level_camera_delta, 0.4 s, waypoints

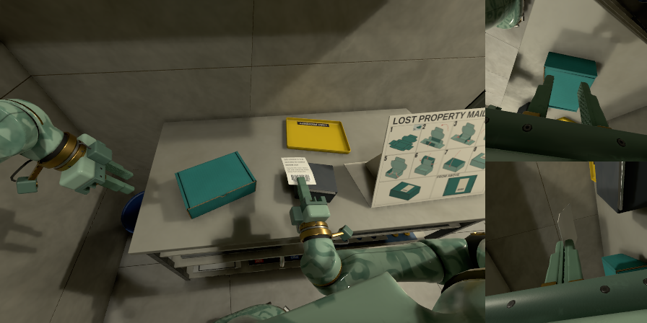R 160 433 286, -3 0 100, -2 100 0, 0. L -277 376 251, 34 93 15, -41 1 91, 35. Base. Head -17 50. Camera 585, 0 77 64, 100 0 0

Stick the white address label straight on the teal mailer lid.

R349500523494461497500 L500500500 B500500500
